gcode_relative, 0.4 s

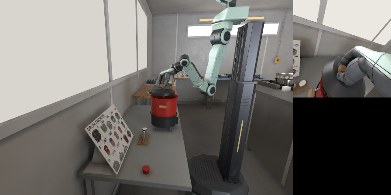R 503 137 384, 24 5 -97, 75 -64 16, 16, tips 20 39 148, 31 76 150, 8 73 150, -13 52 67. Base. Camera 387 1311 597, 20 -95 -25, -98 -20 0

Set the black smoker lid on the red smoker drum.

G91 G1 X0.0 Y0.0 Z0.0 A-0.1 B0.0 C0.0 S1.1
M100 (base) -22.8 0.0 0.0
